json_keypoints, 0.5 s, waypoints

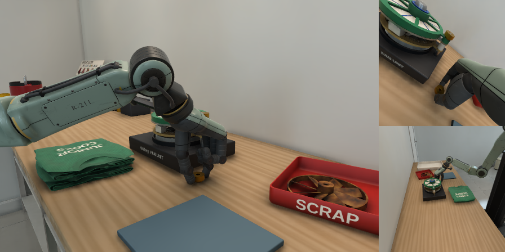R 528 -331 19, 0 0 -100, 98 -18 0, 13, tips 20 34 149, 21 78 150, 8 52 89, -14 48 79. Base. Camera 81 -676 269, 75 62 -24, 63 -77 -2
{"arm": {"points": [528.0, -330.8, 139.4, 512.3, -327.8, 19.4, 544.3, -333.7, 19.5], "thumb": [19.7, 33.8, 148.5], "index": [20.5, 78.4, 149.7], "middle": [8.0, 52.5, 88.6], "ring": [-13.5, 48.5, 78.7]}, "base": [0.0, 0.0, 0.000]}

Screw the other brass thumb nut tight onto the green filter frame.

{"arm": {"points": [527.2, -330.9, 195.9, 517.7, -329.0, 75.9, 537.3, -332.6, 76.0], "thumb": [19.9, 42.3, 146.6], "index": [21.8, 70.7, 147.8], "middle": [8.1, 52.5, 81.7], "ring": [-13.5, 48.6, 72.0]}, "base": [0.1, 0.0, 0.000]}
